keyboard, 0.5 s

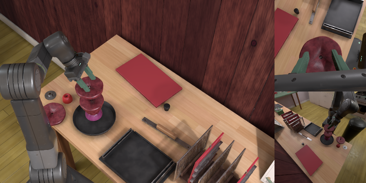R -192 1149 934, 45 89 -13, -28 0 -96, 55. Base. Camera 1420, 0 79 61, 100 0 0

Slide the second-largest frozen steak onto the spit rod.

> f38 s1
